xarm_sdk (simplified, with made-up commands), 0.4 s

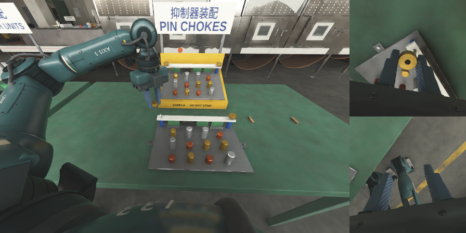R 341 -331 1054, 0 0 -100, -30 -96 1, 50. L 411 244 979, 0 0 -100, 91 -42 0, 27. Base. Head 23 40. Camera 108 33 1217, 71 30 -64, 39 -92 0
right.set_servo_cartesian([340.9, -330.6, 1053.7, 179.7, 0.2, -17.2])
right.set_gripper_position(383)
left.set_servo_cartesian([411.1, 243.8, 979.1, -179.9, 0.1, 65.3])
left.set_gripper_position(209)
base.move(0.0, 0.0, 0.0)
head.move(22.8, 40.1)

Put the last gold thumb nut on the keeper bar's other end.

right.set_servo_cartesian([340.7, -330.4, 1053.3, 179.7, 0.1, -17.2])
left.set_servo_cartesian([421.5, 224.1, 969.4, -180.4, -0.2, 65.9])
left.set_gripper_position(0)
base.move(0.1, -0.1, 0.0)
